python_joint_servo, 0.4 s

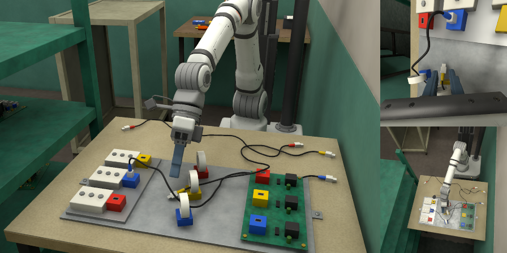R joints 12 17 97 8 31 -119, 684 -121 58, 58 -6 -81, -80 -21 -56, 22. Torso joints 194. Base. Camera 1337 72 519, -87 -21 -45, -23 97 0
arm.servo_j([0.216, 0.296, 1.694, 0.131, 0.538, -2.072])
arm.gripper.move(0.022)
torso.move(0.194)
base.move(0.000, 0.000, 0.000)

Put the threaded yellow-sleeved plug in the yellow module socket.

arm.servo_j([0.267, 0.318, 1.694, 0.424, 0.556, -2.218])
